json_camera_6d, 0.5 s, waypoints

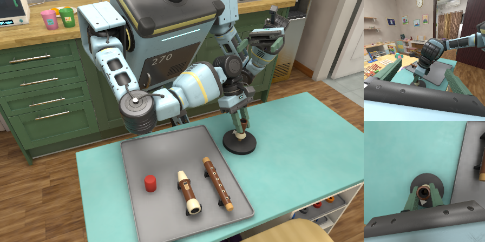R 203 19 896, 31 90 31, -75 43 -51, 27. L 250 -245 911, -56 58 -59, -78 -14 60, 110. Camera 669, 0 -77 -64
{"right": {"position": [0.203, 0.019, 0.896], "rotation": [0.590, 0.080, -0.804, -0.748, 0.431, -0.505], "gripper": 0.027}, "left": {"position": [0.250, -0.245, 0.911], "rotation": [-0.268, -0.799, -0.539, -0.783, -0.145, 0.605], "gripper": 0.110}}

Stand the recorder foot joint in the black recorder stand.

{"right": {"position": [0.202, 0.034, 0.910], "rotation": [0.599, 0.074, -0.798, -0.740, 0.432, -0.516], "gripper": 0.000}, "left": {"position": [0.250, -0.245, 0.911], "rotation": [-0.268, -0.799, -0.539, -0.783, -0.145, 0.605], "gripper": 0.110}}
